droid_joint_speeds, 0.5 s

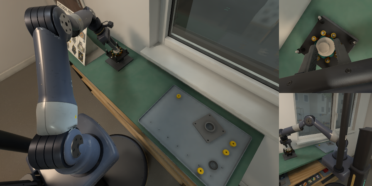R joints -47 64 46 -27 71 94, 560 394 137, 33 -27 -90, -62 -78 1, 36. Torso joints 557. Base. Camera 207 -234 691, 32 40 -86, 70 -71 -7

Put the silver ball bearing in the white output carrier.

[0.29, -0.52, 0.92, 0.02, -0.50, -0.17, 0.58, 0.000, 0.000, 0.000, 0.000]
